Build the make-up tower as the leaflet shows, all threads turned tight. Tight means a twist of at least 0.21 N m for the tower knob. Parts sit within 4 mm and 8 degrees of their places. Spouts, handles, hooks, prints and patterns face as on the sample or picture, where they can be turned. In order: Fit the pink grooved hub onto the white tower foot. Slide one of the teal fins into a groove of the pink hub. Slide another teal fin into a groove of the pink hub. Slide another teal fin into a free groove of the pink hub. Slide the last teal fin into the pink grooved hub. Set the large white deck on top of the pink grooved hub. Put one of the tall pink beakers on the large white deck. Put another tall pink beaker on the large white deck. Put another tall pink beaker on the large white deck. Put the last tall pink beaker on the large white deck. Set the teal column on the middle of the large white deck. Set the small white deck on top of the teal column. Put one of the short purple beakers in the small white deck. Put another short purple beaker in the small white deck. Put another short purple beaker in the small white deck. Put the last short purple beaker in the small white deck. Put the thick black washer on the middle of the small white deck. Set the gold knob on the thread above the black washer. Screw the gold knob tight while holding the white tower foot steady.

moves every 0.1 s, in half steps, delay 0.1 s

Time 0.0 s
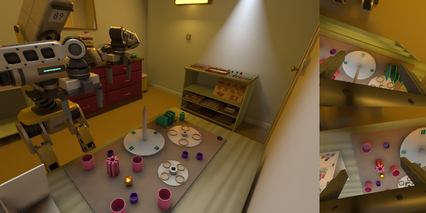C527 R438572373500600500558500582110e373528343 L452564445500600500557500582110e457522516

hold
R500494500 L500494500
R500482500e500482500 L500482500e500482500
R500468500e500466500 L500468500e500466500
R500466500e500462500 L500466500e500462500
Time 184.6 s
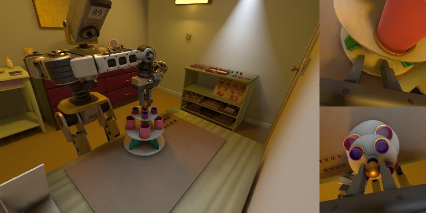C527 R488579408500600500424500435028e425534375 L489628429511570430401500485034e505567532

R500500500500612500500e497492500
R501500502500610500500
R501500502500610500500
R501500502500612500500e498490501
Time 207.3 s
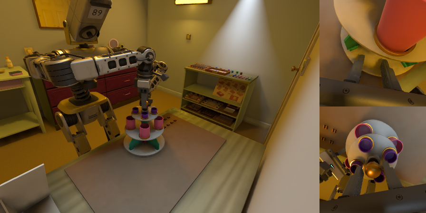C527 R487580408500600500494500400041e425536374 L489628429511570430401500485034e505567532

hold
hold
hold
hold
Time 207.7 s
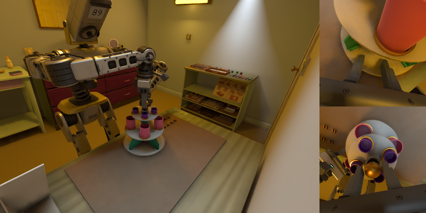C527 R488580408500600500494500400029e425536374 L489628429511570430401500485034e505567532

hold
hold
R500502500500500500492
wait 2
R500502500500528500500
R500502500500558500500e496494498
R501502502500586500500
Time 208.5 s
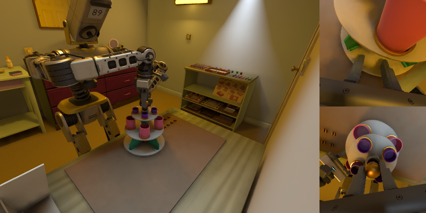C527 R488580408500600500481500402029e425536374 L489628429511570430401500485034e505567532

R501500502500598500500
R500500500500496500500 L500500500500500500500
hold
hold
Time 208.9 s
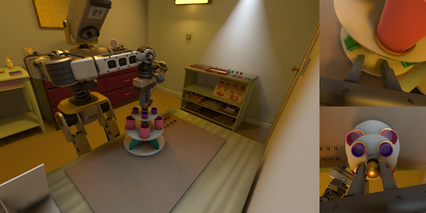C527 R488580408500600500458500409029e425536374 L489628429511570429401500485034e505567532

hold
hold
R500500500500510500500 L500504500
R500500500500520500500e501494502 L500506500
R500500500500528500500
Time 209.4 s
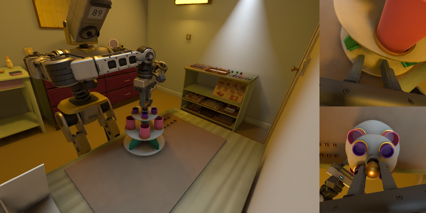C527 R488580408500600500458500409029e425536374 L489628429511570429401500485034e505567532

R500500500500530500500
R500500500500530500500
R500500500500528500500
R500500500500518500500
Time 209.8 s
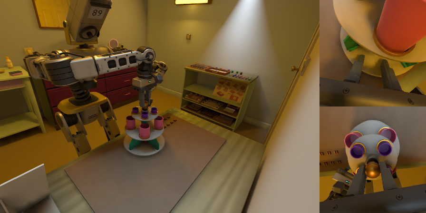C527 R488580408500600499441500419029e425535374 L489628429511570429401500485034e505567532

hold
hold
R502500499500514500500
R502500499500524500500
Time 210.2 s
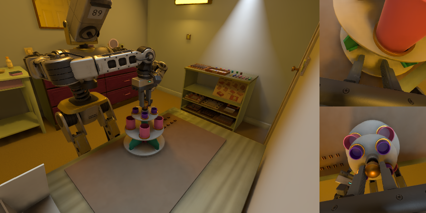C527 R487580408500600499436500423029e425535374 L489628429511570429401500485034e505567532

R502500499500528500500
R500500500500530500500
R500500500500530500500e501492502
R500502500500526500500
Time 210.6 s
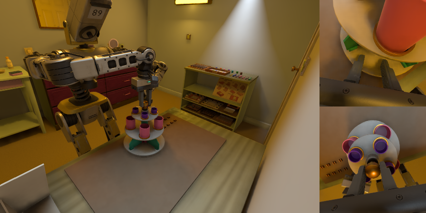C527 R488580408500600499423500436029e425535374 L489628429511570429401500485034e505567532

R500502500500518500500
hold
hold
R502502499500514500490
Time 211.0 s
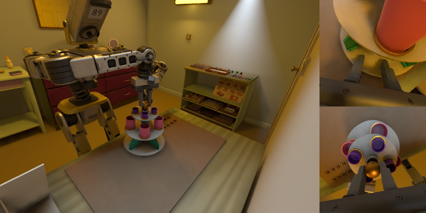C527 R487579409500600499416500446029e425534374 L489628429511570429401500485034e505567532

R502502499500524500500
R502502499500528500500
R502500499500530500500
R502500499500530500500
